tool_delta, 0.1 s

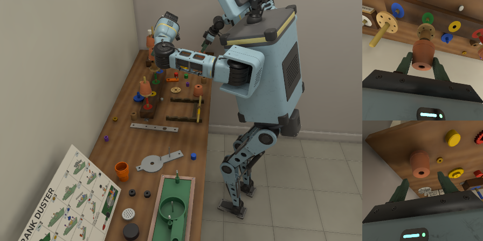R 132 971 1896, -47 88 5, -12 0 -99, 74. L -168 802 1538, -47 88 6, -12 0 -99, 51. Base. Camera 1877, -1 65 76, 100 2 0

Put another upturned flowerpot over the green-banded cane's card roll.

R500500500 L510500520500500500495 B500500500
